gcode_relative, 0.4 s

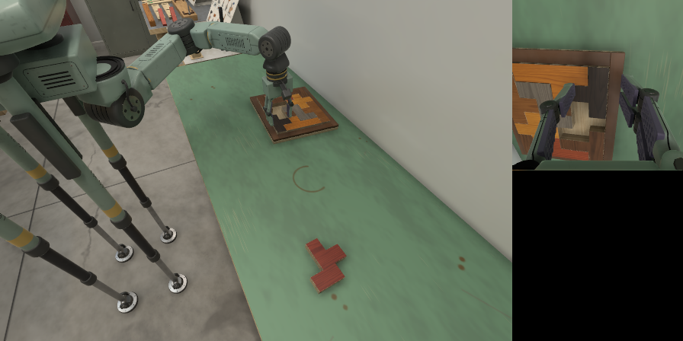R 708 -60 88, 11 -1 -99, -99 8 -11, 61. Base. Camera 364 -682 598, 24 62 -75, 92 -39 -2

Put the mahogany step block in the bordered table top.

G91 G1 X-21.9 Y-111.4 Z4.8 A-6.0 B-9.2 C2.0 S87.8
